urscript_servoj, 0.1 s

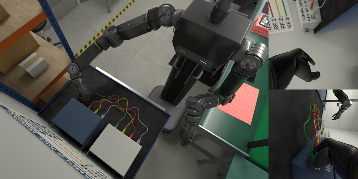R joints 43 51 -46 45 131 -64 -158, 596 -410 60, 76 14 -63, -18 98 0, 0, tips 18 31 104, 13 50 105, 5 38 52, -8 36 47, -18 35 43. L joints 0 12 -25 129 -35 -80 -22, 463 208 136, 35 74 -57, -91 42 -1, 13, tips 13 -21 104, 12 -57 106, 5 -36 62, -8 -33 56, -18 -33 49. Torso joints 915. Base. Camera 714 20 958, -37 -23 -90, -57 82 3
servoj([0.7456, 0.8844, -0.7953, 0.7780, 2.2827, -1.1105, -2.7602]) # right
rq_move(254) # right
set_thumb([0.018, 0.031, 0.104]) # right
set_index([0.013, 0.050, 0.105]) # right
set_middle([0.005, 0.038, 0.052]) # right
set_ring([-0.008, 0.036, 0.047]) # right
set_little([-0.018, 0.035, 0.043]) # right
servoj([0.0009, 0.2092, -0.4444, 2.2436, -0.6187, -1.3888, -0.3884]) # left
rq_move(215) # left
set_thumb([0.013, -0.021, 0.104]) # left
set_index([0.012, -0.057, 0.106]) # left
set_middle([0.005, -0.036, 0.062]) # left
set_ring([-0.008, -0.033, 0.056]) # left
set_little([-0.018, -0.033, 0.049]) # left
set_torso([0.915])
set_base([0.000, 0.000, 0.0000])

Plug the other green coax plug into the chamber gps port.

servoj([0.7207, 0.9012, -0.7843, 0.8137, 2.2906, -1.0915, -2.7577]) # right
rq_move(255) # right
set_thumb([0.017, 0.033, 0.103]) # right
set_index([0.013, 0.047, 0.104]) # right
set_middle([0.005, 0.038, 0.053]) # right
set_little([-0.018, 0.034, 0.043]) # right
servoj([0.0030, 0.2083, -0.4445, 2.2404, -0.6181, -1.3885, -0.3885]) # left
set_index([0.012, -0.057, 0.105]) # left
set_base([0.000, 0.000, 0.0001])
